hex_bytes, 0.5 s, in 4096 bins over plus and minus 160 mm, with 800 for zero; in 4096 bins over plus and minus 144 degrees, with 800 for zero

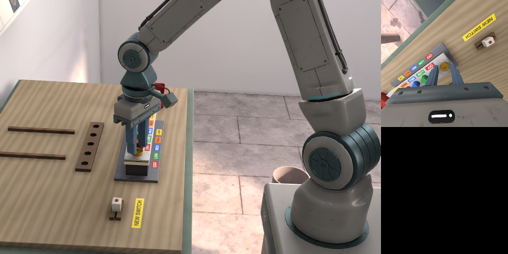R -81 692 1117, 0 100 0, -54 0 -84, 30. Base. Camera 1661, 3 50 87, 100 -5 0

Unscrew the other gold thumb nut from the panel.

7FA80B86B803800B81BA2800800800
